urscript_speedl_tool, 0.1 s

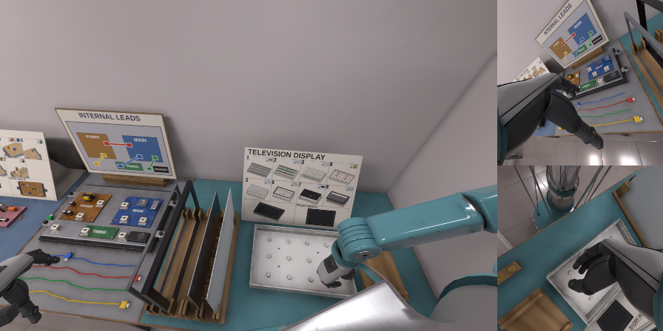R 262 624 183, 60 79 6, -79 61 -7, 22, tips 15 28 125, 24 65 126, 6 65 126. L -448 504 132, 0 100 0, 34 0 -94, 96, tips 15 12 123, 21 -106 124, 4 -106 125. Base. Head -20 45. Camera 750, 0 70 71, 100 0 0

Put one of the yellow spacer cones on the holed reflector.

speedl(in_tool([0.018, -0.069, 0.051, -0.10, 0.82, 1.14]), a=5) # right
rq_move(196) # right
set_thumb([0.000, 0.000, 0.000]) # right
set_index([0.000, 0.000, 0.000]) # right
set_middle([0.000, 0.000, 0.000]) # right
speedl(in_tool([0.000, 0.000, 0.000, 0.00, 0.00, 0.00]), a=5) # left
rq_move(0) # left
set_thumb([0.000, 0.000, 0.000]) # left
set_index([0.000, 0.000, 0.000]) # left
set_middle([0.000, 0.000, 0.000]) # left
set_base([0.000, 0.000, 0.00])
set_head([0.00, 0.00])
